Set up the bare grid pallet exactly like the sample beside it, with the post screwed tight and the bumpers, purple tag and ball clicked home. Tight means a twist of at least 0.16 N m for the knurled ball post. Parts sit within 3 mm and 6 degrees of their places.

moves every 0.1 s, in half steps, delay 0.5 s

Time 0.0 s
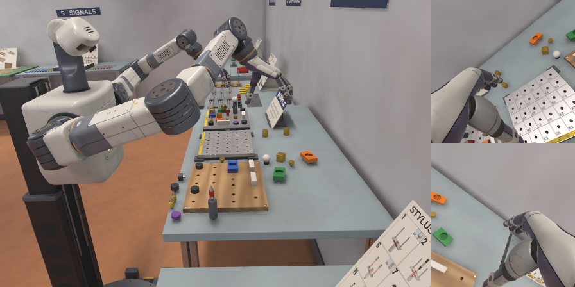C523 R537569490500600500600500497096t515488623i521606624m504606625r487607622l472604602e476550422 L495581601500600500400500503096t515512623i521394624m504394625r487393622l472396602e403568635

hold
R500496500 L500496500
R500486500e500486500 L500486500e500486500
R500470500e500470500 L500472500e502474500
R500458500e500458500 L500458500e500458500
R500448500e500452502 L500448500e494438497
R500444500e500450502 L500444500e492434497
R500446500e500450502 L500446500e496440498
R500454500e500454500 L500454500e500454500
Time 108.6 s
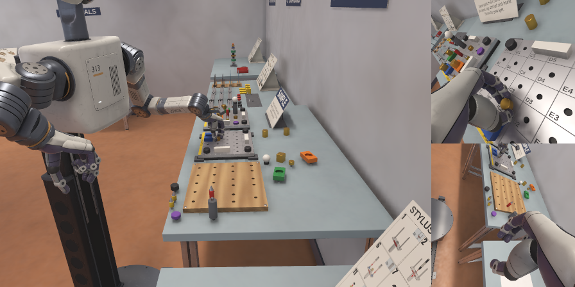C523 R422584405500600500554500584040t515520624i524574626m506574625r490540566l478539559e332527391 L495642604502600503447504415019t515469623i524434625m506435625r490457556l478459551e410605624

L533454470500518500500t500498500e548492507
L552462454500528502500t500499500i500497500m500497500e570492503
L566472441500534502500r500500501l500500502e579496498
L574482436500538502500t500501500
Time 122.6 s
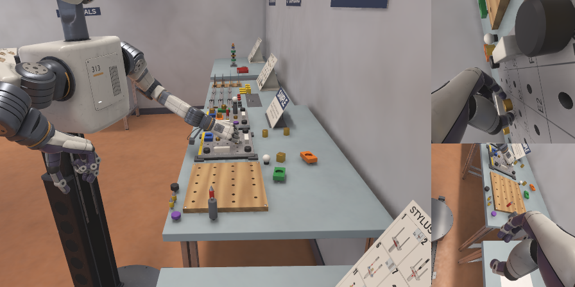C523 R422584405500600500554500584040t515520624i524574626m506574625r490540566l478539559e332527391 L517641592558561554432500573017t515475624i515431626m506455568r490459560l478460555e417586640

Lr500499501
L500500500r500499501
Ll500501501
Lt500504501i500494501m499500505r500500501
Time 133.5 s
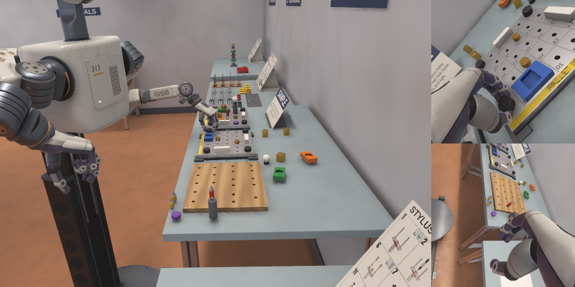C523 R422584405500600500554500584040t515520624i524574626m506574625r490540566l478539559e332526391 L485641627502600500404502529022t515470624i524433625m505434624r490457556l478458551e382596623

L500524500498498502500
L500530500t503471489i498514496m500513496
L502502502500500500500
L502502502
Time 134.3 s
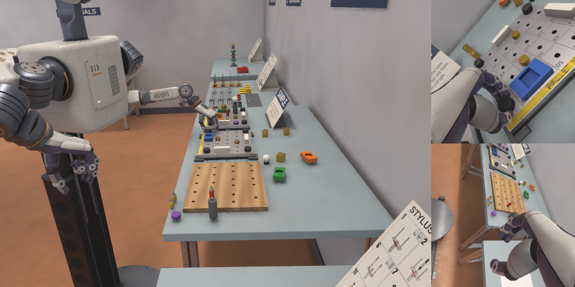C523 R421585404500600501554499584040t515520624i524574626m506574625r490540566l478539559e332526391 L485642627502600500404502528021t515470624i524434625m505435624r490457556l478458551e382597623

L500502500500500502500t503473490i498512496m500511495
Lt501487496i499505498m500505498
Lt500501500i500499500m500499500
Lt500503500i500498500m500498500
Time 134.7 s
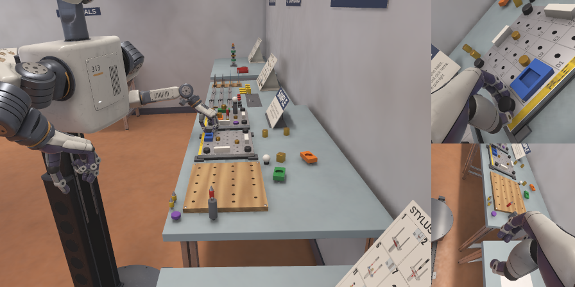C523 R422584405500600501554499584040t515520624i524574626m506574625r490540566l478539559e332526391 L485642627502600499404502529022t515471624i524434625m505435625r490457556l478458551e382597623

Lt500504500i500496500m500496500
Lt500508500i500493500m500493500r500501502l500501501
L500500500t500508500i500495500r500502506l501502505
L500496500t500508500i500498500r500501504l500501504
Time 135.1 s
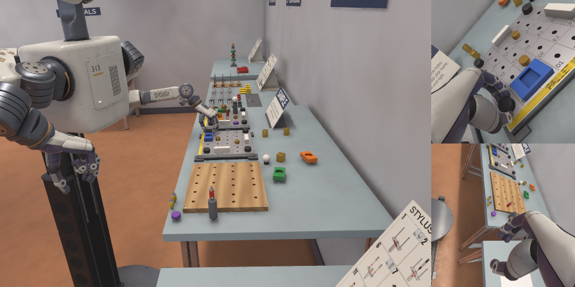C523 R422584405500600500554500584040t515520624i524574626m506574625r490540566l478539559e332526391 L485642627502600500404502529024t515472624i524433625m505434625r490457556l478458551e382597623

L500476500m501499500r500503504l501502504
L503458493t500500501r500502504l501502503
L520452466t500498501l501501503
L537460436t500505500i500493500m500492500
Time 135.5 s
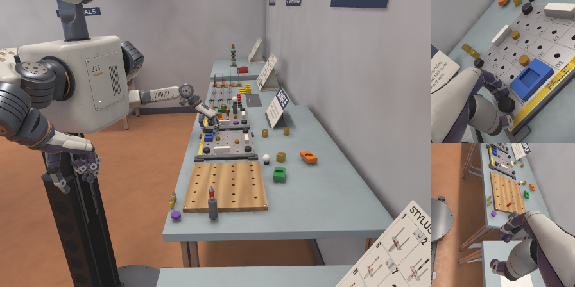C523 R422584405500600500554500584040t515520624i524574626m506574625r490540566l478539559e332526391 L485642627501600500404502529037t515479624i524426625m506427625r490458559l478459553e382596623

L551472413r500499502
L558480406l500500501
L561486401500498502500
L561488399
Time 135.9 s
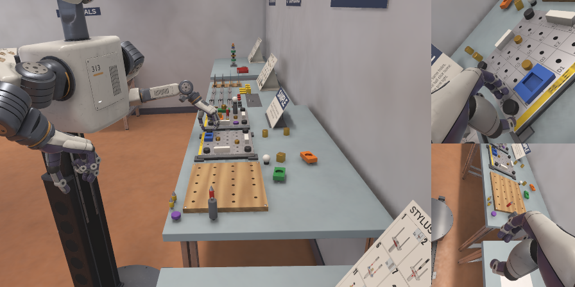C523 R422584405500600500554500584040t515520624i524574626m506574625r490540566l478539559e332526391 L486636624502600500404502528041t515482625i524426625m506426625r490461564l479462558e383595625

L560492397
L560492397
L560494397e599530472
L562494397
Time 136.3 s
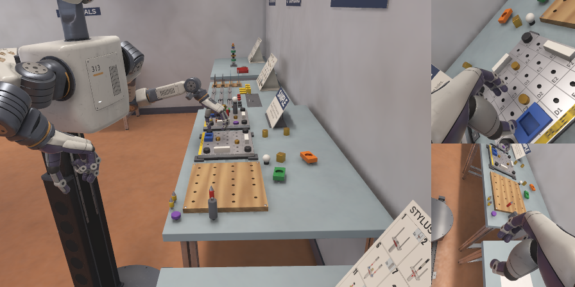C523 R422584405500600500554500584040t515520624i524574626m506574625r490540566l478539559e332526391 L498631606501600500404501528054t514487624i524420625m506419625r490460566l479461559e396599627

L561496399498498500500
L561498399
L560498397
L560498397
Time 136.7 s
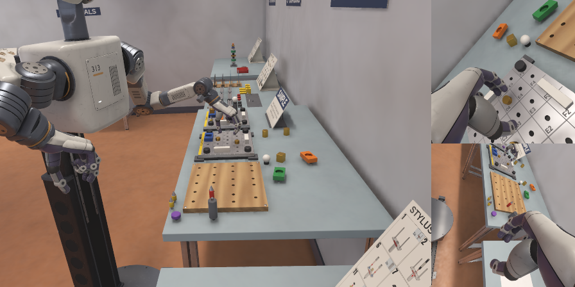C523 R422584405500600500554500584040t515520624i524574626m506574625r490540566l478539559e332526391 L511630585500600500404500528054t515488624i524419625m506418625r490460566l479461559e415604625

L559500400500500500500
L558502398
L560502397500498500500
L560504397
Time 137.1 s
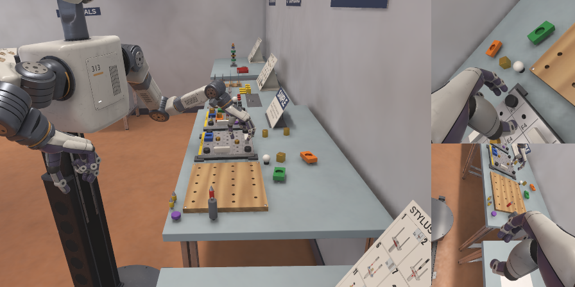C523 R422584405500600500554500584040t515520624i524574626m506574625r490540566l478539559e332526391 L524629565500600500404500527054t515488624i524419625m506418625r490460566l479461559e436610614

L560506397
L559510402
L551512413
L540516432
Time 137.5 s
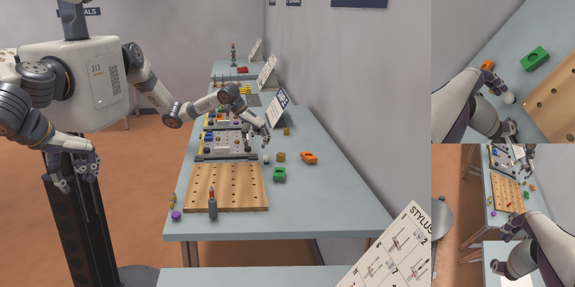C523 R422584405500600500554500584040t515520624i524574626m506574625r490540566l478539559e332526391 L536629544499600500403499526054t515488624i524419625m506418625r490460566l479461559e452612597

L525524459
L513526481
L503518495500498500500
hold
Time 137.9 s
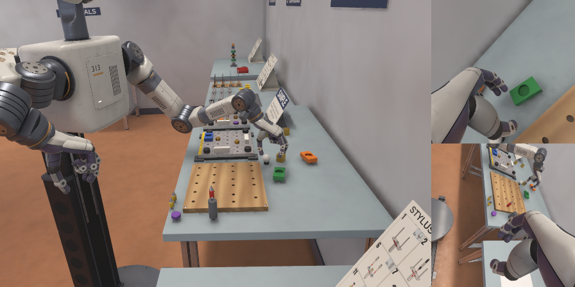C523 R422584405500600500554500584040t515520624i524574626m506574625r490540566l478539559e332526391 L548631524499600500403499526054t515488624i524419625m506418625r490460566l479461559e464610579

hold
L500504500
L500526502500500498500
L500548502t500496500i500503500m500504500
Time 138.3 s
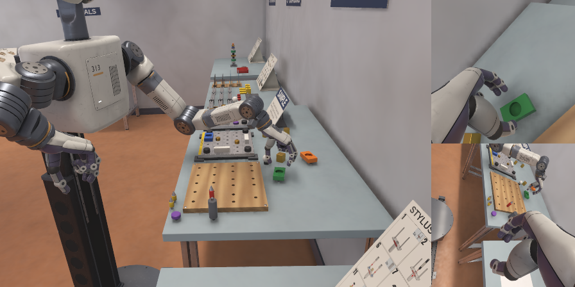C523 R422584405500600500554500584040t515520624i524574626m506574625r490540566l478539559e332526391 L552635518499600500403499525054t515488624i524419625m506418625r490460566l479461559e466610574

L498552502500500498500t501494500m500502500
L500540500t500497500m500503500
L500524500t501494500i500503500m500503500r500500499l500499500
L500508500t500501500i500500501m500500501r500500501
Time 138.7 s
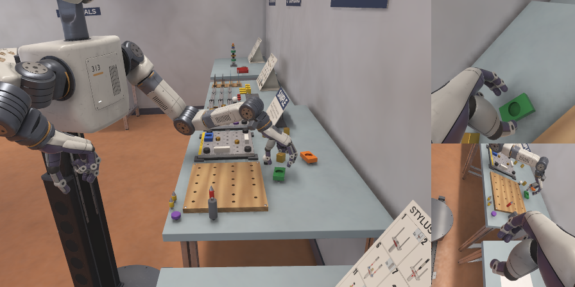C523 R422584405500600501554500584040t515520624i524574626m506574625r490540566l478539559e332526391 L552637518500600500403500525054t515488624i524419625m506418625r490460566l479461559e466610574

Lt500501500m500500501r500500501
Lt500496500i500505500m500506500
Lt500499500i500502499m500501499
Lt500492499i499505499m500504499r500500498l500500499
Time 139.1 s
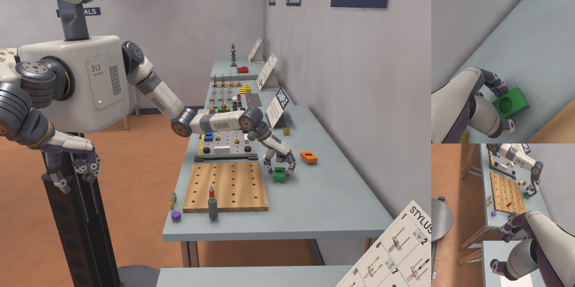C523 R422584405500600500554500584040t515520624i524574626m506574625r490540566l478539559e332526391 L552646519500600500403500525045t515482624i524423625m506422625r490460566l479461559e463612574

Lt500496500i500505500m500505500r500500499l501500500
Lt500501500i500504500m500505500
Lt500496500i500501500m500501500
Lt501486497i499503499m500502498r500500498l500500498
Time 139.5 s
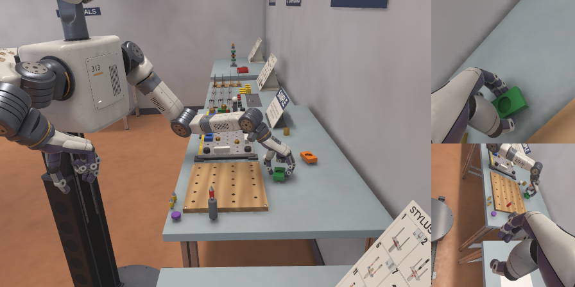C523 R422584405500600500554500584040t515520624i524574626m506574625r490540566l478539559e332526391 L552646519500600500403500525040t515480624i524426625m506426625r490460567l478461559e463612574

Lt502478495i499506499m500506498r500500497
Li499508498m500508497r500500497l500500497
Li499511498m500510498r500500497
Lm499511497r500500497l501499498
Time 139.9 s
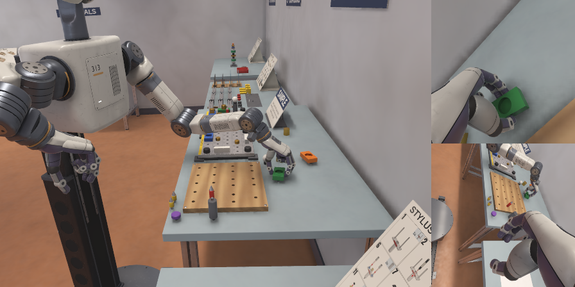C523 R422584405500600500554500584040t515520624i524574626m506574625r490540566l478539559e332526391 L552646519500600500403500525038t515481624i524428625m506428625r490460566l479461559e463612574

Lr500500497l501499498
Lm499510497r500500497l500499498
hold
L500490500r500499498l500500498
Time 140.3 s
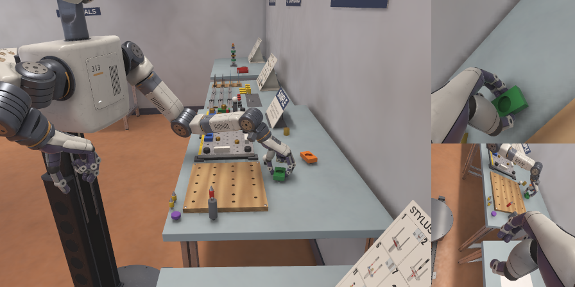C523 R422584405500600500554500584040t515520624i524574626m506574625r490540566l478539559e332526391 L552646519500600500403500525035t515477624i524427625m507427625r490460562l479460556e463612574

L500470500
L495454515500504500500
L481450540500514500500t501481495r499499499l500499499
L468458571500524500500
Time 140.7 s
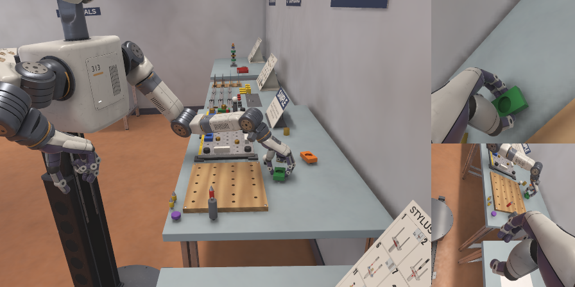C523 R422584405500600500554500584040t515520624i524574626m506574625r490540566l478539559e332526391 L552646519500600500403500525035t515477624i524427625m506427625r490460559l479459553e463612574

L460468591500532500500
L456478602500536500500r500499499
L454484602500538502500
L456486602500538502500
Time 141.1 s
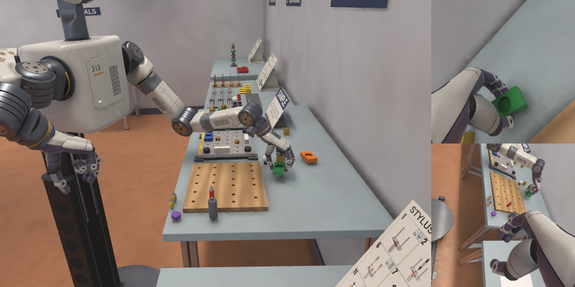C523 R422585405500600501554499584040t515520624i524574626m506574625r490540566l478539559e332526391 L551638522500600500404500529035t515477624i523427625m506427625r490459557l479459552e463611578

L454488604500538500500
L454492604498538500500
L454494604498538502500e451460586
L454494604500538502500
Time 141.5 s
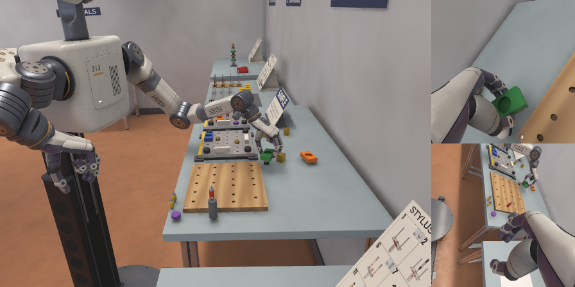C523 R422584405500600501554499584040t515520624i524574626m506574625r490540566l478539559e332526391 L542633541501600500414501550035t515477624i523427625m506427625r490458556l478458551e457609599

L454496604500538502500
L454496604500538500500
L454498602500536500500
L454498602500536502500
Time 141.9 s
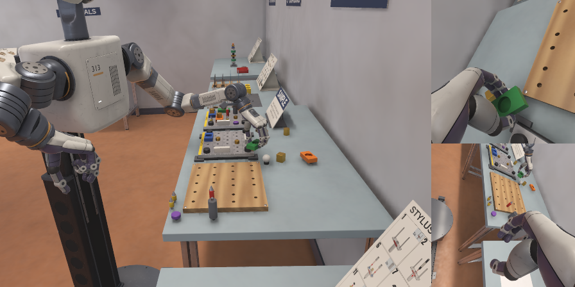C523 R422584405500600501554499584040t515520624i524574626m506574625r490540566l478539559e332526391 L532631562501600500430501571035t515477624i523427625m506427625r490458556l478458551e447601619

L454500604500536502500
L456502604500538502500
L456504602500538502500
L454506602500536502500
